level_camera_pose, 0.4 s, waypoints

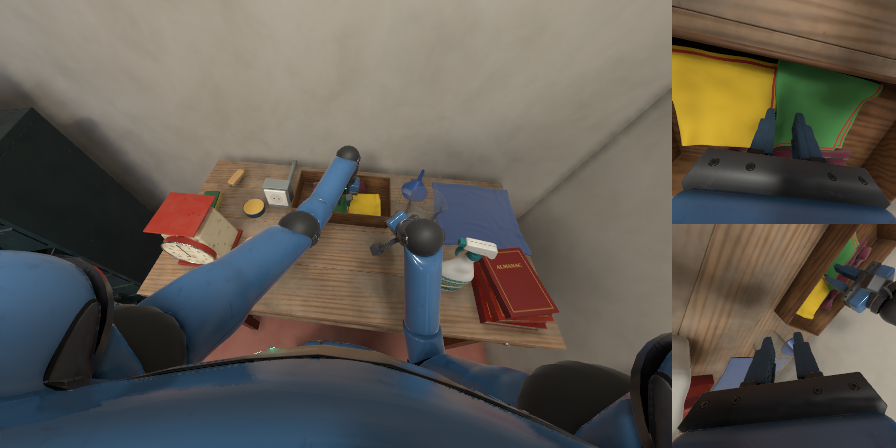R 176 558 361, 2 79 61, -64 -46 62, 28. L 33 701 576, -3 100 0, -99 -3 11, 26. Base. Camera 747, 0 83 56, 100 0 0
R544640340502579561436454562028 L508675394497600500401497511026 B500500500

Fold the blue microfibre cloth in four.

L505654390502599516401500511026
